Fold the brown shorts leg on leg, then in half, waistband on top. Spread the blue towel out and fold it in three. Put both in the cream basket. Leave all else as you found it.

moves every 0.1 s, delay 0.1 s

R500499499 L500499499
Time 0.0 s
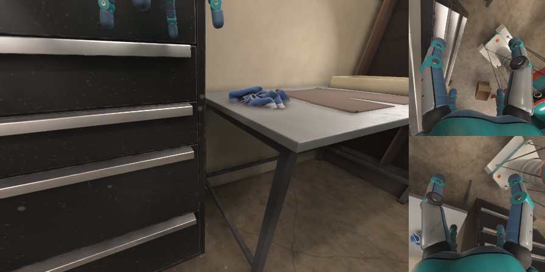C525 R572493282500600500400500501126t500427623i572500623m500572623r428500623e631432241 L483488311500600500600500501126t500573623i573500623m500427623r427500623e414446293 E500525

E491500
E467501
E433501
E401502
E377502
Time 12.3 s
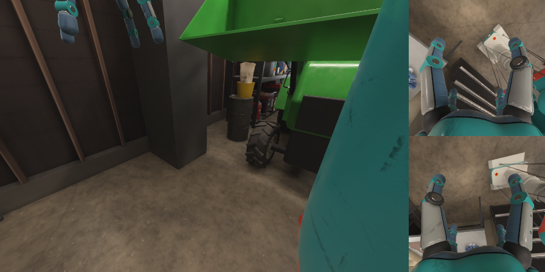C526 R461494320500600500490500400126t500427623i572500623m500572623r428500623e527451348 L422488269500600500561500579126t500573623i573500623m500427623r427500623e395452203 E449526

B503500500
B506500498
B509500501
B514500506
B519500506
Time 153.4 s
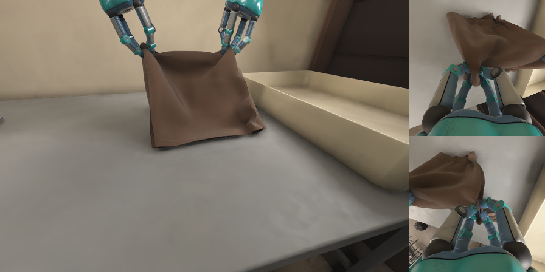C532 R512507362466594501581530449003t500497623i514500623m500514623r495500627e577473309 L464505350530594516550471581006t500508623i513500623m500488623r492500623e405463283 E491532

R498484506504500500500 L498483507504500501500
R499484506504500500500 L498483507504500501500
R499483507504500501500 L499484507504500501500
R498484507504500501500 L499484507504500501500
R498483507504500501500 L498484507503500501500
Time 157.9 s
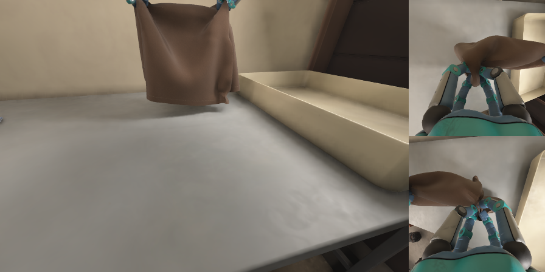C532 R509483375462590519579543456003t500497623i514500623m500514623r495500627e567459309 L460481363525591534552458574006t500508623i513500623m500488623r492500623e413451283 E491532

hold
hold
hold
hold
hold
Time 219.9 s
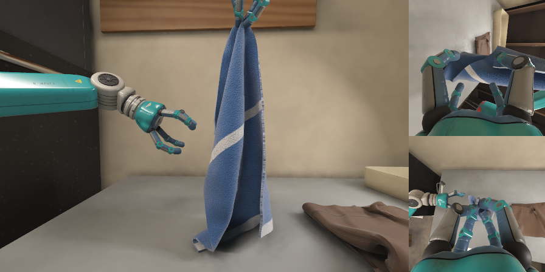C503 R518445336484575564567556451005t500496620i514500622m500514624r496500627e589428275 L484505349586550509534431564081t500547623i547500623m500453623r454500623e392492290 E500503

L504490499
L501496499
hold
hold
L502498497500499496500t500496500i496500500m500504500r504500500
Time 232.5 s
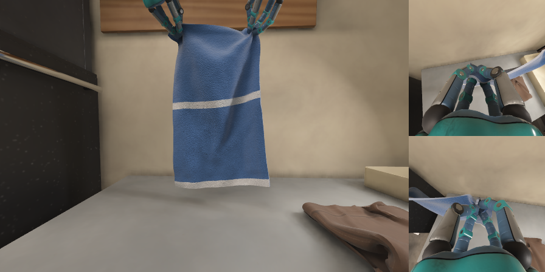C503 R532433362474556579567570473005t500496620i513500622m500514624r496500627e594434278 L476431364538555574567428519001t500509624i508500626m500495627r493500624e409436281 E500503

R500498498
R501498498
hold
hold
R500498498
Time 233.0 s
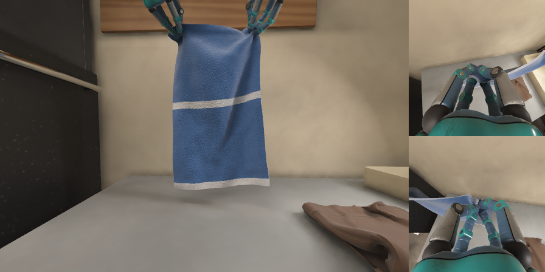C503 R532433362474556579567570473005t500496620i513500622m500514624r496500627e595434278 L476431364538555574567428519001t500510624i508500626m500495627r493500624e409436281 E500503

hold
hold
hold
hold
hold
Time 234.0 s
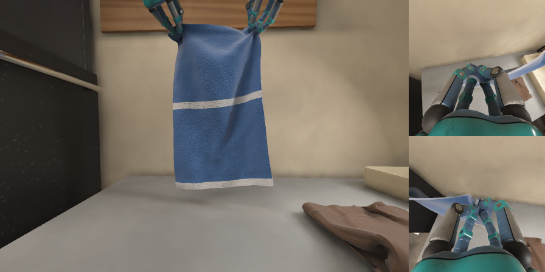C503 R532432362474556579567570473005t500496620i513500622m500514624r496500627e595434278 L476431364538555574567428519001t500510624i508500626m500495627r493500624e409436281 E500503

hold
hold
hold
hold
hold
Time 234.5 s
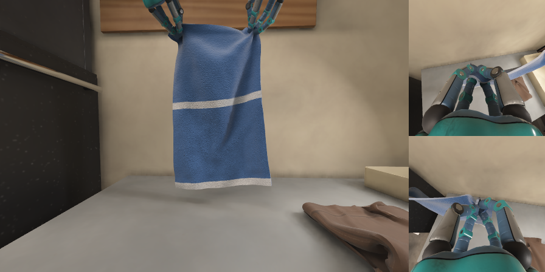C503 R532432362474556579567570473005t500496620i513500622m500514624r496500627e595434278 L476431364538555574567428519001t500510624i508500626m500495627r493500624e409436281 E500503

hold
hold
hold
hold
hold
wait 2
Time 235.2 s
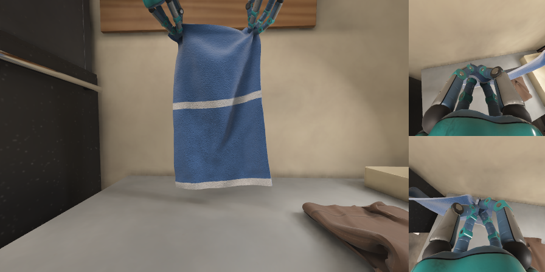C503 R532432362474556579567570473005t500496620i513500622m500514624r496500627e595434278 L476431364538555574567428519001t500510624i508500626m500495627r493500624e409436281 E500503

hold
hold
hold
hold
hold
R500499499 L500499499e499497498
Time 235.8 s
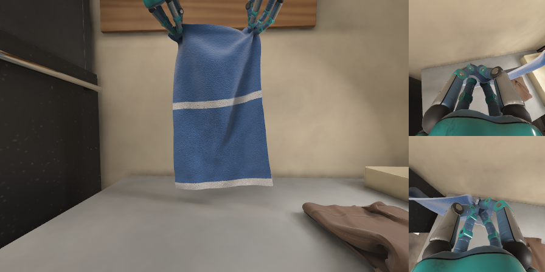C503 R532432362474556579567570473005t500496620i513500622m500514624r496500627e595434278 L476431364538555574567428519001t500510624i508500626m500495627r493500624e409436281 E500503

Re503496499 Le497495498
Re505493498 Le495493500
R500499499e506491499 Le493492500
R500500499e507490499 Le492490500
Re507489499 Le492489500
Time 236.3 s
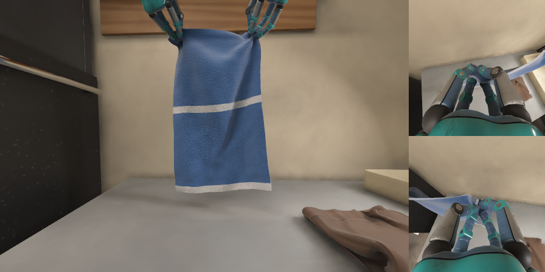C503 R532437362474556579567570473005t500496620i513500622m500514624r496500627e596435278 L476435365538555575567428519001t500510624i508500626m500495627r493500624e408437281 E500503

Re507488499 Le492488500
Re507488499 L500499498e493488500
Re506488500 Le493489500
R500498498e505490500 Le494490500
Re504492500 L500498498e496492500
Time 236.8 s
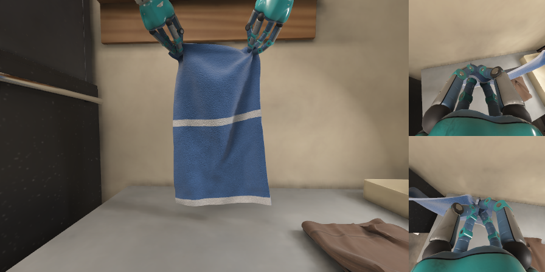C503 R532447362474556579567570473005t500496620i513500622m500514624r496500627e599439278 L476445365538555575567428519001t500510624i508500626m500495627r493500624e404440281 E500503

R500498499 Le497495500
hold
hold
hold
hold
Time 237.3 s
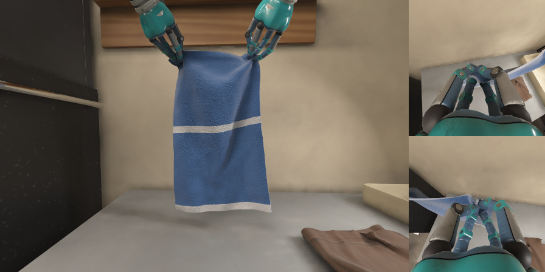C503 R532451363474556579567569473005t500496620i513500622m500514624r496500627e600440278 L476449365537555575567428519001t500510624i508500626m500495627r493500624e403442281 E500503

hold
hold
E500510
E500535
E500565
E500586
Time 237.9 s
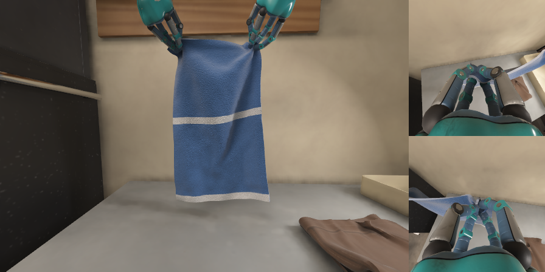C508 R532449362474556579567569473005t500496620i513500622m500514624r496500627e600438277 L476447364538555575567428519001t500510624i508500626m500495627r493500624e403440281 E500507

E500586
E500565
hold
hold
hold
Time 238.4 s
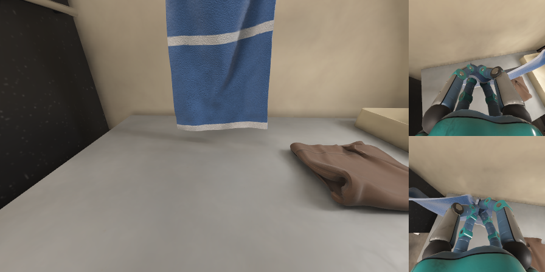C528 R532441361474556579567569473005t500496620i513500622m500514624r496500627e600430276 L477439363538555575567428519001t500510624i508500626m500495627r493500624e403432280 E500528

hold
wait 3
R501498500 L500498500501500500500
R501500507501500500500 L500500508502500500500
R501503516503500500500 L500503516503500500500
R501506521503500500500 L501505520503500500500
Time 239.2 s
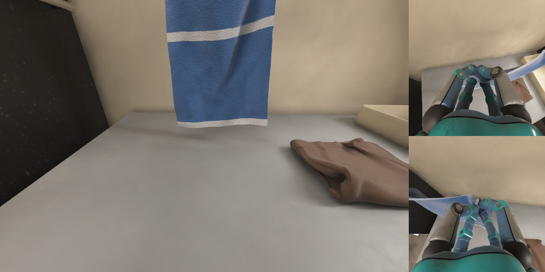C529 R532441364474555580566570474005t500496620i513500622m500514624r496500627e600430277 L477439366538554576567428518001t500510624i508500626m500495627r493500624e403432281 E500529

R501505521503499500500 L501504521503500500500
R501503519503500500500 L501503519503500500500
R501503519503500500500 L501503518503500500500
R500504520503500500500 L501503519504500500500
R500505520503500500500 L501504520504500500500
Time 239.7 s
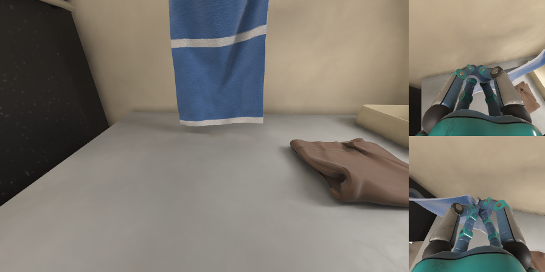C529 R533444376474551582567571478005t500496620i513500622m500514624r496500627e596435282 L477442378538550578567427514001t500510624i508500626m500495627r493500624e409436285 E500529

R501504520504500500500 L501504520503500500500
R501503520504500500500 L501503519503500500500
R502503520503500500500 L501502519504500500500
R501503520503500500500 L501503519504500500500
R501504519503500500500 L501504519503500500500
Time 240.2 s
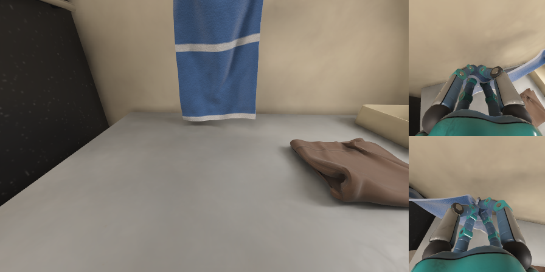C529 R533447387474546585567572482005t500496620i513500622m500514624r496500627e591439286 L478445389538545581567426510001t500510624i508500626m500495627r493500624e416441289 E500529

R501505518503500500500 L501504518503500500500
R500507508 L500506508
R500510498 L499510497
R500510493 L499511492
R500511492 L500511492
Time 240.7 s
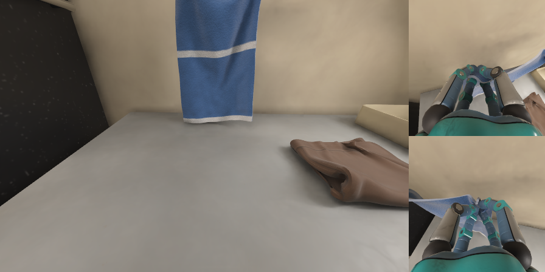C529 R533452393474543586567573484005t500496620i513500622m500514624r496500627e588443289 L478450395538543582567426508001t500510624i508500626m500495627r493500624e421446292 E500529

R500512493e508499497 L500511493
R500511492 L499511493
R499508487499500500500 L499509488499500500500
R500507484498500500500 L499507483498500500500
R500506482498500500500 L499505481498501500500
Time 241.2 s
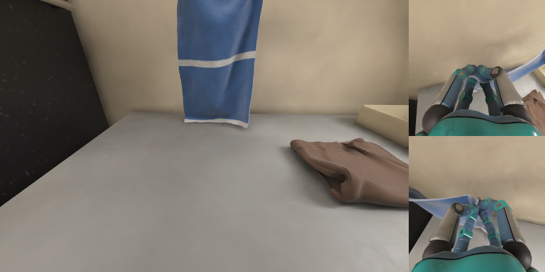C529 R533459388474544586567573483005t500496620i513500622m500514624r496500627e593444287 L478457390538543582567426509001t500510624i508500626m500495627r493500624e414447291 E500529

R500506482498500500500 L499506482498501500500
R499506482497500500500 L499507482497500501500
R500506482497500500500 L499506482497500501500
R499506482497500500500 L499505482497500500500e489494494
R499506482497500500500 L498506482497500500500
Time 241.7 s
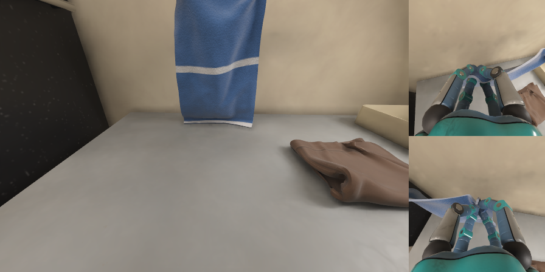C529 R533463379474548584566572479005t500496620i513500622m500514624r496500627e598443285 L477461381538548579567427512001t500510624i508500626m500495627r493500624e406445288 E500529

R499506482498500500500 L499505482498500500500
R500507482497500500500 L499506482498500500500
R500509482496500500500 L500509482497500500500
R500511482496500500500 L499511482496500501500
R499512482496500500500 L499512482495500501500
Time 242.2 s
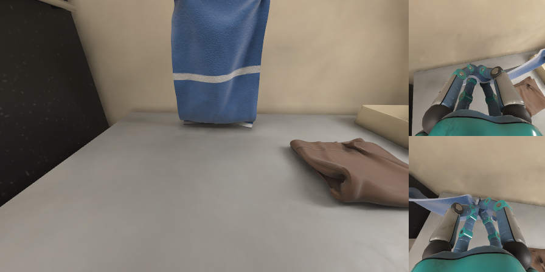C529 R533469369474553580566571475005t500496620i513500622m500514624r496500627e603443282 L477466371538552577567428516001t500510624i508500626m500495627r493500624e401443285 E500529

R499512482496500500500 L499512482495500500500
R500512483496500500500 L499512482496500500500
R500512483496500500500 L499512482496500500500
R499512482495500500500 L499512482495500500500
R499512482495500500500e504498496 L499512482495501501500
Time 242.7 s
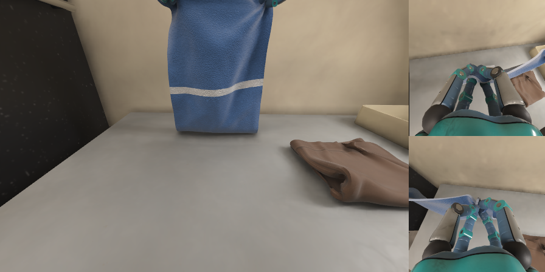C529 R532476360473559576566569470005t500496620i513500622m500514624r496500627e607444280 L477474362537558572567429522001t500510624i508500626m500495627r493500624e396444284 E500529

R500512482496500500500 L499511482496501501500
R499512482496500500500i470500477 L499512482496500500500e494498496
R499513482495500500500 L499512482495500500500
R500512484496500500500 L499511483496500500500
R500506490497500500500 L499507489497500500500
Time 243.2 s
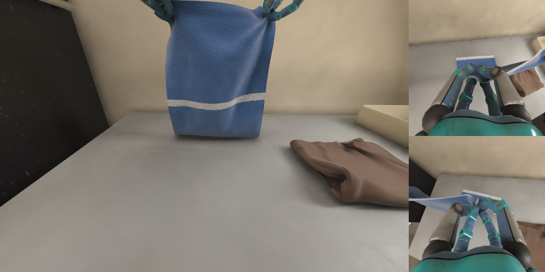C529 R532484351473565571566566464005t500496620i513500622m500514624r496500627e609444279 L476482353537564567568432527001t500510624i508500626m500495627r493500624e393444282 E500529

R500501496
hold
hold
hold
hold
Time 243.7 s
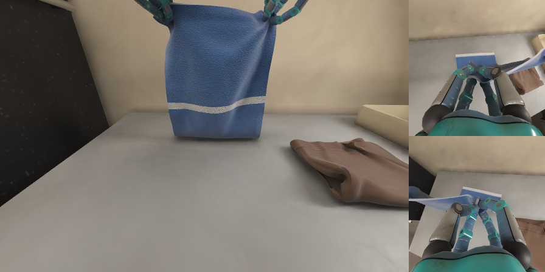C529 R532485349473567569566565463005t500496620i513500622m500514624r496500627e609444278 L476483351537565566568432529001t500510624i508500626m500495627r493500624e392444282 E500529

hold
hold
hold
hold
hold
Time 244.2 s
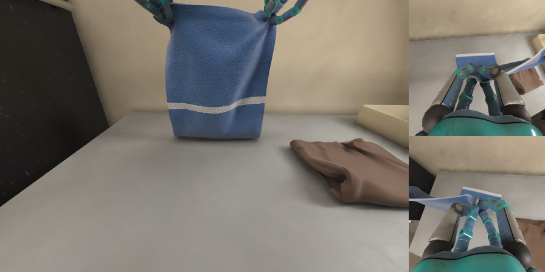C529 R532485349473567569566565463005t500496620i513500622m500514624r496500627e609444279 L476483351537565566568432529001t500510624i508500626m500495627r493500624e392444282 E500529

R500508490498500500500 L500508490498500501500
R500517481496500500500 L499517481496500501500
R500521477496500500500 L498521477495500500500
R499521478496500500500 L498520478496500500500
R499521479495500500500 L498520478496500500500
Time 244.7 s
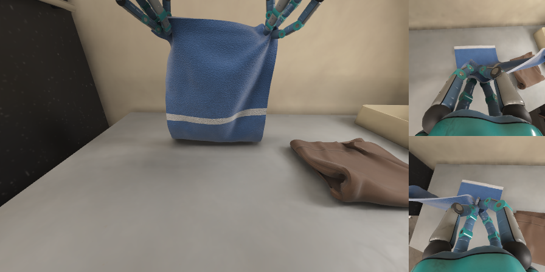C529 R531493342473570566566564459005t500496620i513500622m500514624r496500627e611446278 L476491344537569562568434532001t500510624i508500626m500495627r493500624e390446281 E500529

R499521479495500500500e503504500 L499521478495500500500
R500521478495500500500e502504500 L499520478495500500500
R499520478495500500500e504505500 L499520478495500501500
R499521479495500500500 L499521478495500501500
R499521479496500500500 L499521478495500500500
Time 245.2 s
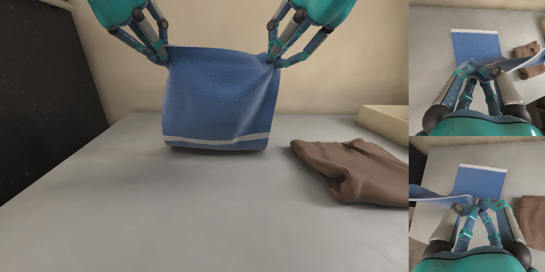C529 R531506330473576559566560454005t500496620i513500622m500514624r496500627e613449278 L475503332536574556568438538001t500510624i508500626m500495627r493500624e388450281 E500529

R499521478495500500500 L498521478495500500500e496507500
R499520478495500500500 L499520479495500500500e498506501
R500521479495500500500 L499520479495500500500e500509502
R500521479496500500500 L499521478495500501500e498509502
R499521479496500500500 L499521478496501500500
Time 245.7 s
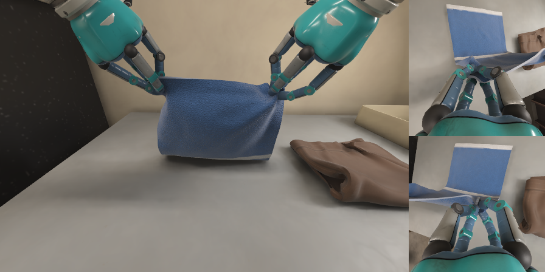C529 R530518319473581552565556449005t500496620i513500622m500514624r496500627e613454280 L475516320536579549568441544001t500510624i509500626m500495627r493500624e386455282 E500529

R499521479497500501500 L499520479497501500500
R499521479497500501500 L498520479497500500500
R499521479497500500500e498513505 L499521479497500500500
R499521479497500500500e496514505 L499521478497500500500
R499521480498500500500e496516505 L498521479498500501500
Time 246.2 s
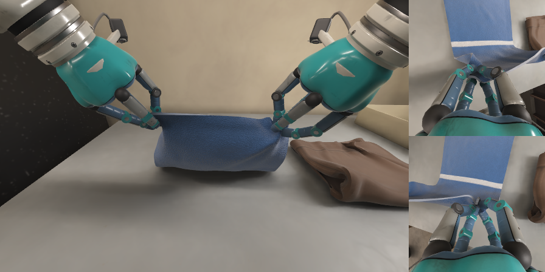C529 R530531307472583548565553445005t500496620i513500622m500514624r496500627e613462282 L474529309537582544569444547001t500510624i509500626m500495627r493500624e386462283 E500529

R500521479498500500500 L499521479498500501500
R500521479497500500500 L500520479497500500500
R499521479497500500500 L499521479497500500500
R499520480497500500500 L498520480497500500500e502518501
R500517484 L499517483e502515501
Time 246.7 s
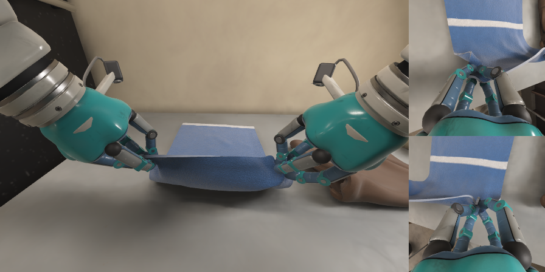C529 R529543296472586544565550443005t500496620i513500622m500514624r496500627e612473284 L474541298536584541569447549001t500510624i509500626m500495627r493500624e386473285 E500529

R500514489499500499500 L499514487499500501500e503511502
R500513490499501499500 L499513490499500501500e504513501
R500513490499501499500 L499513490498500501500
R500513490498500499500 L498512490
R501513490 L498512490499499501500
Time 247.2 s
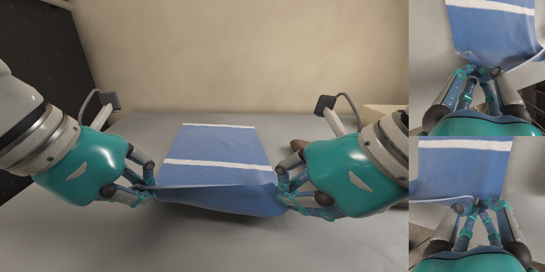C529 R529552290473587542565548441005t500496620i513500622m500514624r496500627e610482285 L473550292535586538569449551001t500510624i509500626m500495627r493500624e388480285 E500529

R500513490499501499500e495512502 L499513490499499502500
R500513490499501498500 L499513490
R500513491 L499513490499500501500
R500513490499500499500 L498512489
R501513490498501499500 L499512490499499501500e503510500
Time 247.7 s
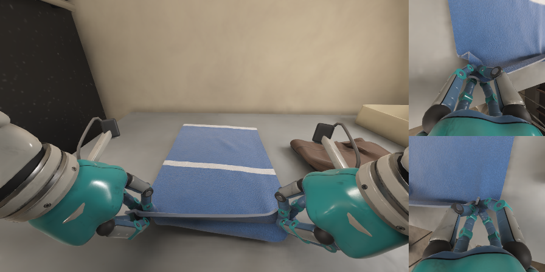C529 R529560285475588540566546440005t500496620i513500622m500514624r496500627e607489286 L473557286532587537570451552001t500510624i509500626m500495627r493500624e389488285 E500529

R501512491 L499512490498499501500
R501507494 L499507494499500501500
hold
hold
hold
R501500498499500499500t500514489i474500481m500467475r537500470 L499498499499500500500t500476483i467500470m500538469r532500473
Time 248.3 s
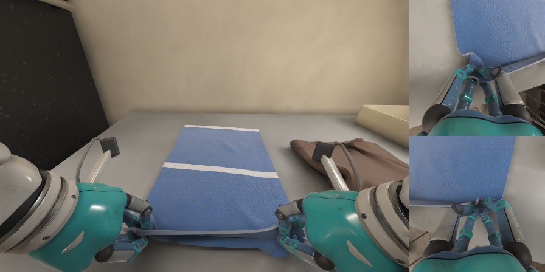C529 R529564282476589539566545439005t500496620i513500622m500514624r496500627e606494285 L472562283531588536570453554001t500510624i509500626m500495627r493500624e390493285 E500529

R502499497498500499500t500496498i492500493m500487489r516500486 L498498497498500501500t500495494i488500488m500516487r510500490
R502499496498500499500t500478503i515500501m500513498r489500496 L498497497t500518499i517500497m500489496r481500499
R502499496498501499500t500473504i523500502m500522499r468500497 L498497497498500501500t500523499i527500498m500469497r474500500
R502499496497501499500t500468503i525500502m500524500r465500496 L498498497498499501500t500525499i529500498m500465496r467500500
R501498497t500482501i516500501m500516501r466500496 L498498497498499501500t500515500i520500500r479500501
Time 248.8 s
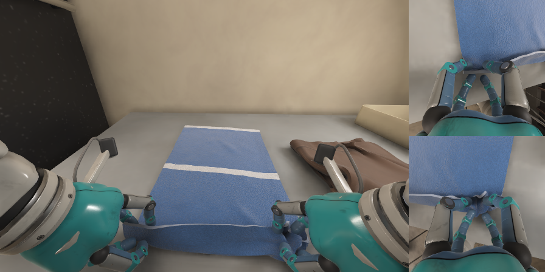C529 R530564280478590536566541437039t500475623i528500623m500527623r481500624e606494285 L472562282530589534571456555033t500527623i525500623m500481624r477500623e390492285 E500529

R501497497498500499500t500493500i506500500m500506500r485500498 L499498497498500501500t500506500i508500500m500487499r490500500
R501498497498500499500r497500501 L499498497499500501500i501500500m500497500r498500500
R501498497498500499500i499500500r503500502 L499498497499500501500i499500500m500501501
R501498497 L499498497498500501500
R501498497498500499500r503500501 L499498497498500501500
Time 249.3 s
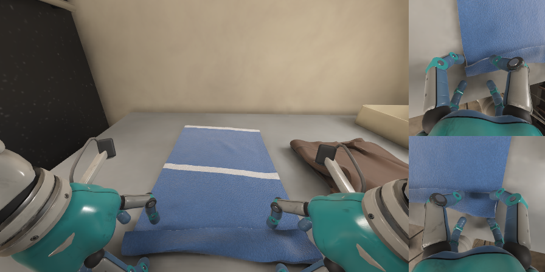C529 R531564279480592533566538435061t500463623i538500623m500537623r461500623e606493285 L471562281528591531571459557061t500537623i537500623m500463623r463500623e391491285 E500529

R501498497 L498498497498500501500
R501498497498501499500r501500500 L498498497498499501500
R502498496498501499500 L498498497498499501500
R503497495497500499500 L497497495497500502500
R504496494496500498500e498491503 L496495494497500503500
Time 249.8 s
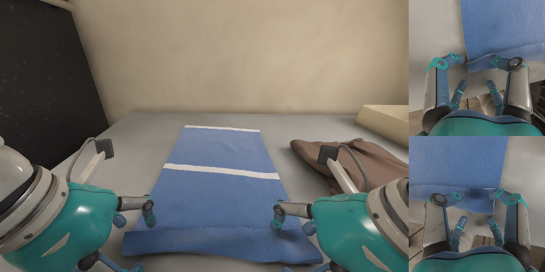C529 R532564277482594529566534433061t500463623i537500623m500537623r463500623e606492286 L470561279525593527571463559061t500537623i537500623m500463623r463500623e391490286 E500529

R505495493496501497500e496490504 L496495494496499504500
R503495492495501497500e493486507 L496495494495499503500
R500496491495500498500e475460519 L496495494496499503500
R504496492495500497500e456435524 L495495493496499504500
R507495494495501496500e451431518 L494495493496499504500
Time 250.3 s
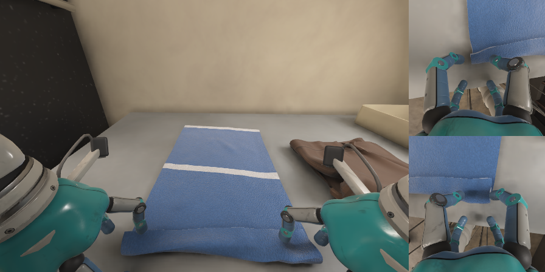C529 R533562273485597521567525431061t500463623i537500623m500537623r463500623e600482290 L467559276519596520573472563061t500537623i537500623m500463623r463500623e391487287 E500529

R508494495495502496500e454444508 L495494494496500503500
R505489501496501496500e472456501 L499489501496500503500
R501484508497500497500e492470495 L502485508497499503500
R499482511497500498500e500475493 L503482511498500502500
R498482511497500498500 L503482511497500502500
